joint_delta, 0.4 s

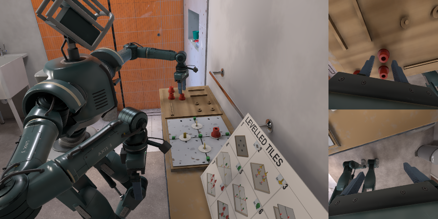R joints 64 75 -59 134 90 -99 48, 319 -286 129, -1 0 -100, 16 -99 0, 110. L joints 67 89 -74 91 89 -82 -16, 378 545 72, 1 1 -100, -32 -95 -1, 48. Torso joints 367. Base. Camera 494 -786 635, -16 87 -46, 99 15 -5

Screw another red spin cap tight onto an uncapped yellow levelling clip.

L475494484496497541502500 B500500500
